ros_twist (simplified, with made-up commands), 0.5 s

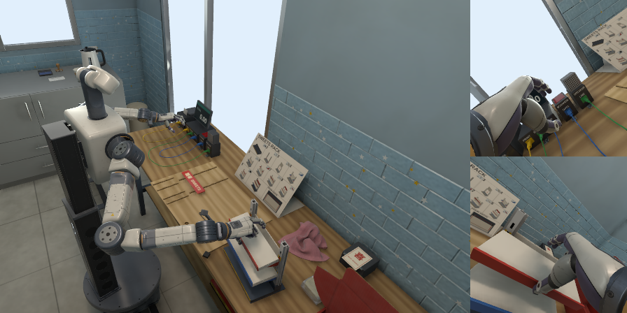R 317 -710 242, 52 -15 -84, 81 -23 54, 95, tips 15 -9 124, 24 102 125, 6 102 125, -10 40 66, -22 39 60. L 588 239 192, 53 -31 -79, -73 31 -61, 64, tips 15 -7 124, 24 -86 126, 6 -87 125, -10 -40 66, -22 -39 60. Base. Camera -315 -1251 1176, 57 60 -57, 75 -66 6

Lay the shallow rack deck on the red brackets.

right_twist: {linear: {x: 0.023, y: -0.008, z: -0.001}, angular: {x: 0.00, y: 0.00, z: 0.00}}
right_gripper: {position: 0.093}
right_thumb: {thumb_x: 0.000, thumb_y: 0.004, thumb_z: 0.000}
right_index: {index_x: 0.000, index_y: 0.000, index_z: 0.000}
right_middle: {middle_x: 0.000, middle_y: 0.000, middle_z: 0.000}
right_ring: {ring_x: 0.000, ring_y: 0.000, ring_z: 0.000}
right_little: {little_x: 0.000, little_y: 0.000, little_z: 0.000}
left_twist: {linear: {x: 0.000, y: 0.000, z: 0.000}, angular: {x: 0.00, y: 0.00, z: 0.00}}
left_gripper: {position: 0.064}
left_thumb: {thumb_x: 0.000, thumb_y: 0.000, thumb_z: 0.000}
left_index: {index_x: 0.000, index_y: 0.000, index_z: 0.000}
left_middle: {middle_x: 0.000, middle_y: 0.000, middle_z: 0.000}
left_ring: {ring_x: 0.000, ring_y: 0.000, ring_z: 0.000}
left_little: {little_x: 0.000, little_y: 0.000, little_z: 0.000}
cmd_vel: {linear: {x: 0.000, y: 0.000}, angular: {z: 0.000}}
